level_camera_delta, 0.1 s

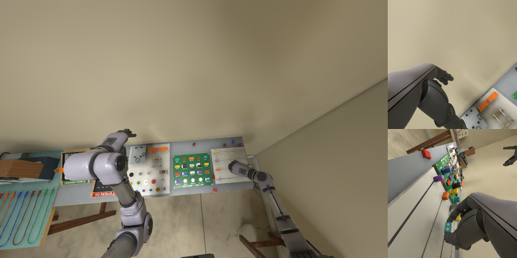R 259 883 159, -8 80 59, -99 -14 5, 8, tips 14 31 124, 22 62 126, 5 44 65, -12 42 58, -27 39 53. L -290 556 178, -7 100 6, -5 6 -100, 96, tips 15 12 123, 26 -105 124, 5 -106 125, -16 -106 122, -40 -102 103. Base. Head -6 64. Camera 930, 0 90 43, 100 0 0

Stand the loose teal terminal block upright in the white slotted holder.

R499500498482501498492t502508498i499491497m500500500r500500500l500499500 L500500500t500500500l500500500 B500500500
